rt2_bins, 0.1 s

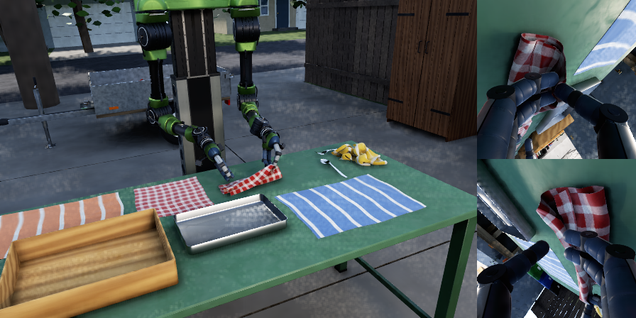R 557 -81 59, 69 28 -67, -73 32 -61, 16, tips 0 -17 146, 12 16 147, -12 16 147. L 555 119 58, 69 -27 -67, 72 33 61, 0, tips 0 6 142, 12 -6 144, -12 -6 144. Base. Camera 1787 -504 673, -86 33 -39, 38 93 -5

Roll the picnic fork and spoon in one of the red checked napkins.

0 126 126 129 127 131 126 215 128 127 128 128 128 128 128 128 128 128 128 128 128 128 128 255 128 128 128 128 128 128 128 128 128 128 128 128
